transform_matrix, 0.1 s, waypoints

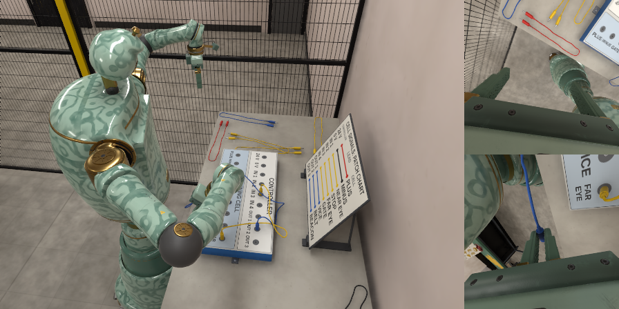R 247 -238 180, -55 3 -84, 79 -31 -53, 12. L 302 407 325, 0 0 -100, 0 -100 0, 110. Base. Camera 309 -888 1024, 7 74 -67, 99 -12 -2
right matrix: 0.277 0.789 -0.548 0.247 0.949 -0.313 0.029 -0.238 -0.149 -0.529 -0.836 0.180; gripper: 0.012
left matrix: 1.000 0.001 0.000 0.302 0.001 -1.000 -0.002 0.407 0.000 0.002 -1.000 0.325; gripper: 0.110
base: 0.000 0.000 0.000

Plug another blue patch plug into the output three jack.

right matrix: 0.316 0.738 -0.596 0.274 0.946 -0.197 0.257 -0.254 0.072 -0.645 -0.761 0.184; gripper: 0.000
left matrix: 1.000 0.001 0.000 0.301 0.001 -1.000 0.000 0.408 0.000 0.000 -1.000 0.326
